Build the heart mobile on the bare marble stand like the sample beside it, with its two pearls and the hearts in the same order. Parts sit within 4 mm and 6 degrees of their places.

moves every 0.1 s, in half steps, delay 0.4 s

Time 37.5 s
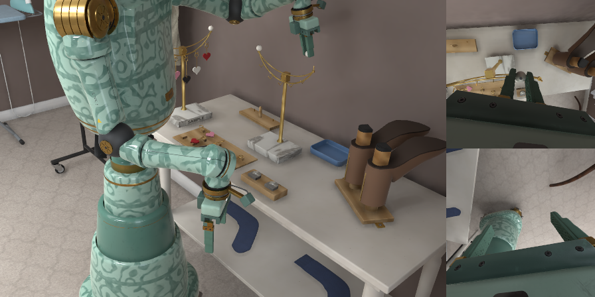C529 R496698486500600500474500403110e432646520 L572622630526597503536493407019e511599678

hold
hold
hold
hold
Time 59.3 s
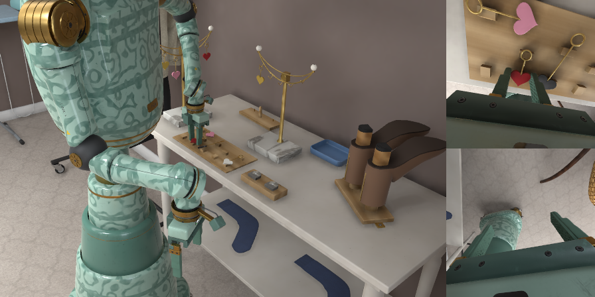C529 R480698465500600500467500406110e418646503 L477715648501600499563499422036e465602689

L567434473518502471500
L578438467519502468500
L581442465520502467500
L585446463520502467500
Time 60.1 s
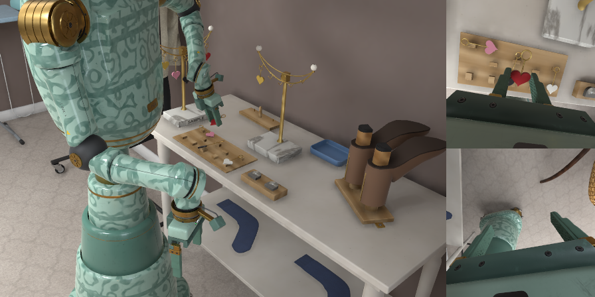C529 R480698465500600500467500406110e418646503 L500689638533592520560496420036e468602688

L590448460526498462500
L588448461528498461500
L588444461531496461500
L585444460533496460500
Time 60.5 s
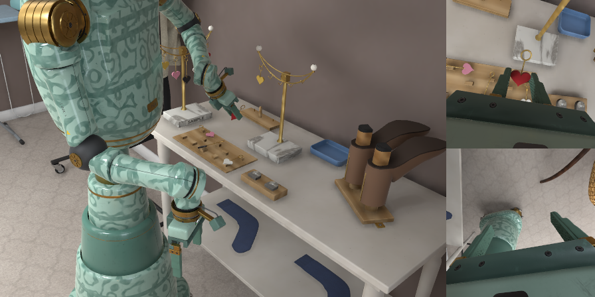C529 R480698465500600500467500406110e418646503 L519678631555576534558494419036e469617679

L584442461533496460500
L581442465534496462500e550518427
L579442468533496465500e553504432
L575450478530496469500e550496446
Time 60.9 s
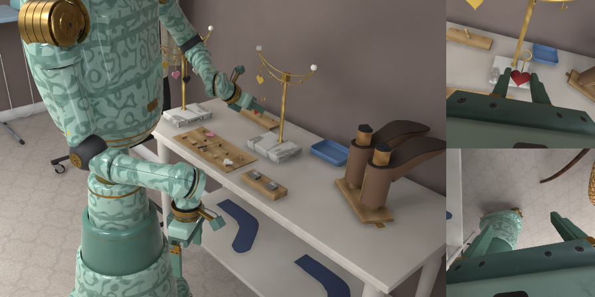C529 R480698465500600500467500406110e418646503 L537667623571550550560495420036e473629662

L566460490525498472500e544490461
L556472505522498478500
L546484515514500485500
L526492513
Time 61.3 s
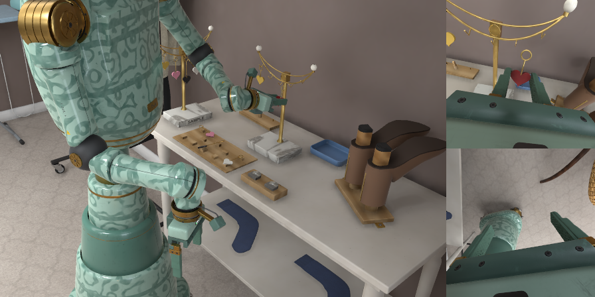C529 R480698465500600500467500406110e418646503 L554655617577517561562499422036e484631648

hold
L498500501500500500500
hold
hold
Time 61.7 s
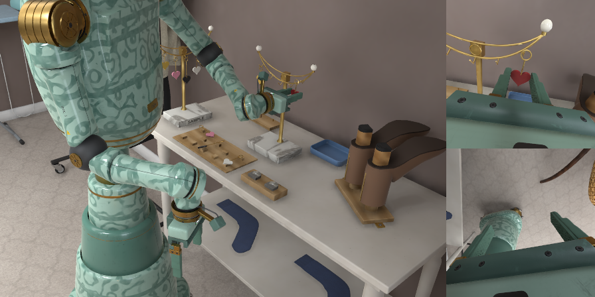C529 R480698465500600500467500406110e418646503 L563651618578501563563500422036e489629645

L504500507
L510500513501498502500
L513500515
L514502513500500500500
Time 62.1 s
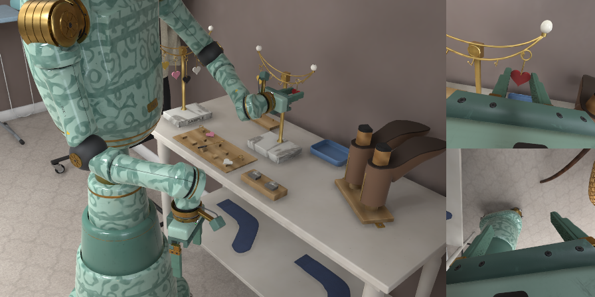C529 R480698465500600500467500406110e418646503 L563651618578501563563500422036e490629645

L513508511
L510514510
L509516508
L508514507
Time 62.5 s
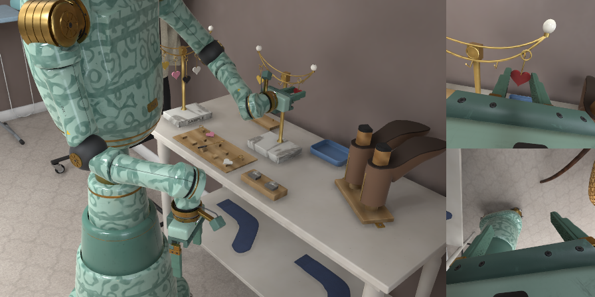C529 R480698465500600500467500406110e418646503 L566651621577501563563500423036e491628646

L505510504
L501506502
hold
hold
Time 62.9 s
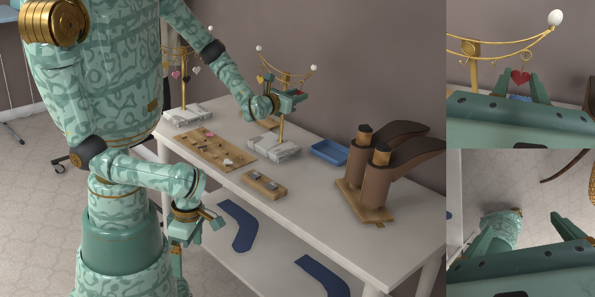C529 R480698465500600500467500406110e418646503 L568654623577501563563500423036e491627646

hold
L500500500500500500510
L500500500500500500509
hold
hold
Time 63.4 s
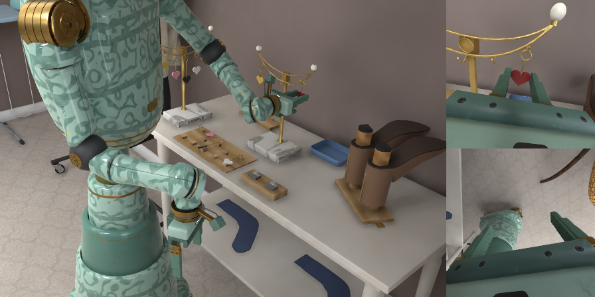C529 R480698465500600500467500406110e418646503 L569655623577501563563500423036e492627645

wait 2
L481500488498500501504
L464502474496500505500
L449514467489500513500
L443528469482498524500
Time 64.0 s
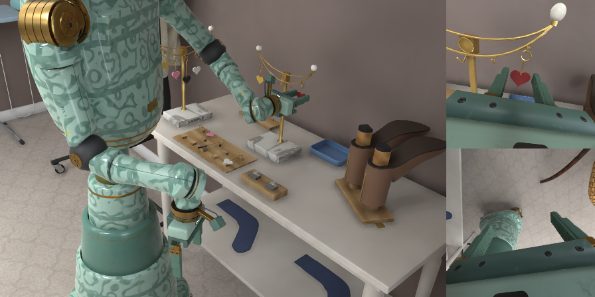C529 R480698465500600500467500406110e418646503 L569655623577501563563500423045e492627645

L439546475473498534500
L437560483468498537500e469514514
L438564489466498541500
L439564494464498542500
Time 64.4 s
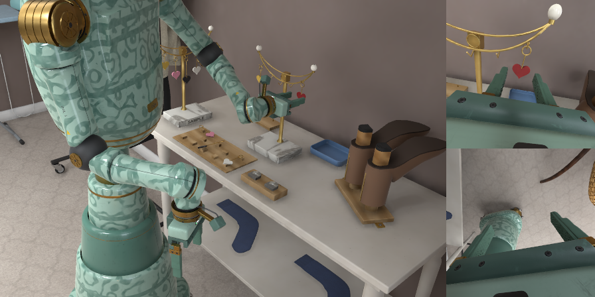C529 R480698465500600500467500406110e418646503 L562657619577507563563500422049e488630645

L438562492464498542500
L434560490466498541500
L429558490467500542500
L426554492467500542500
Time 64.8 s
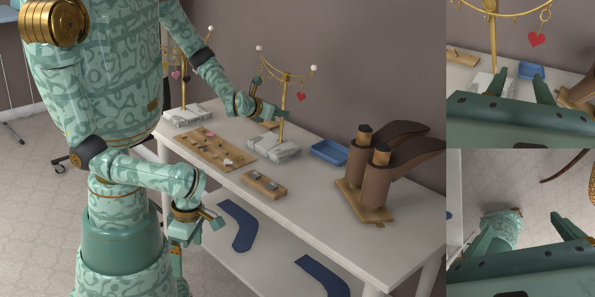C529 R480698465500600500467500406110e418646503 L550668614570540558564500423049e481633647

L424552493466500541500e482486541
L423552494466500541500
L423552494467500542500
L426550496467500542500
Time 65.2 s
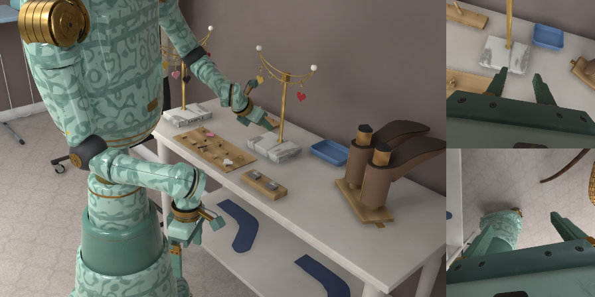C529 R480698465500600500467500406110e418646503 L534683612550576542564500423049e474634655

L436548498468500537500
L452546500474500531500
L466542501480500525500
L481534499485500518500
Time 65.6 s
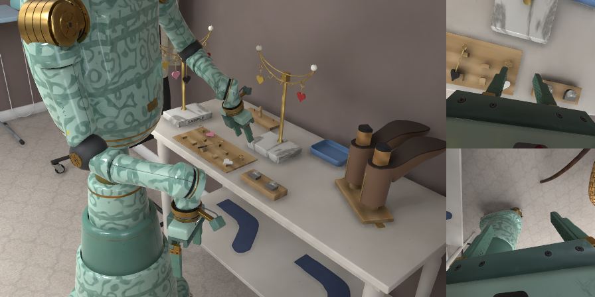C529 R480698465500600500467500406110e418646503 L517694610524595520564500423049e470630663

L490520499492500509500
L497506499
hold
hold
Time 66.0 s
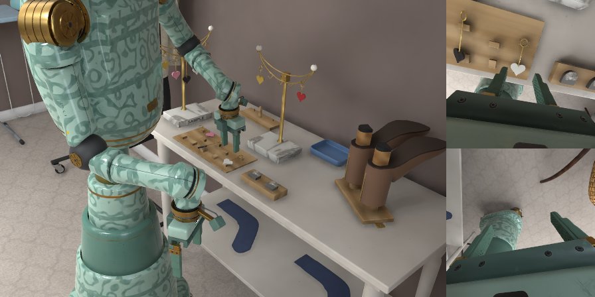C529 R480698465500600500467500406110e418646503 L508703610504600503564500423049e469628667

hold
L501514502
L501532502501500502500
L499542503499502503500
L500542500
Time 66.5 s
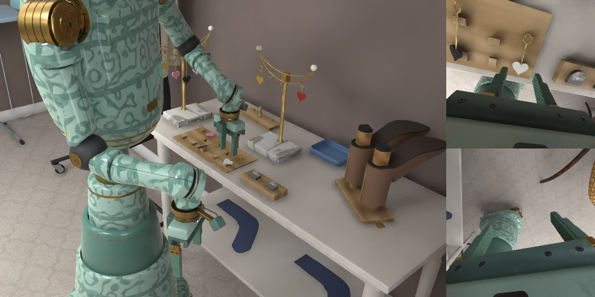C529 R480698465500600500467500406110e418646503 L508705610501600501564500423049e469628667

L498536501
L498524501
L498512501
hold
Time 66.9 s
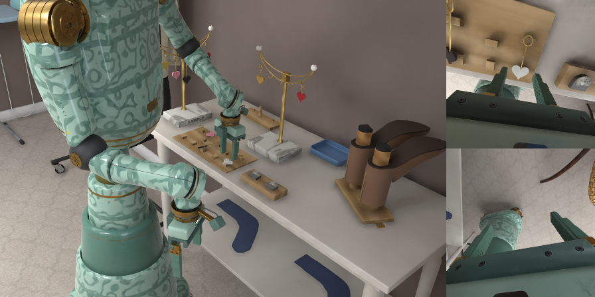C529 R480698465500600500467500406110e418646503 L508710610500600501563501423049e469630665

hold
hold
L501498502500500500460
L500500500500500500460
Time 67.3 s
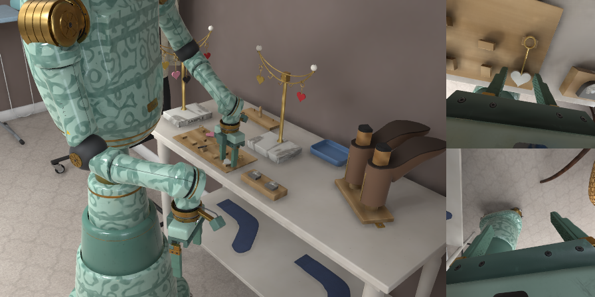C529 R480698465500600500467500406110e418646503 L508716611500600500563500422049e468631663

L500500500500500500460
L500500500500500500490
L500500500500500500490
L500500500500500500490
hold
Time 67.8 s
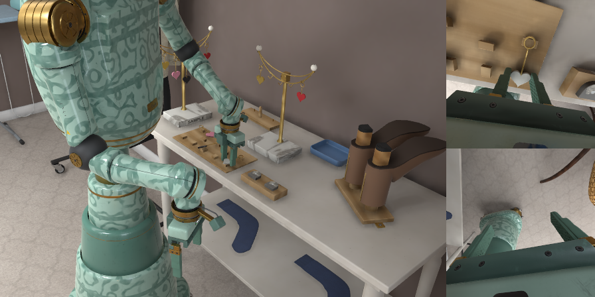C529 R480698465500600500467500406110e418646503 L508716611500600500563500422036e468631663

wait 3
L501480502503500498500
L504458502506500494500
L514444504512500484500
L525442507518500476500
L539446512528500468500
L550452515532498463500e497516479
L557454515533498458500
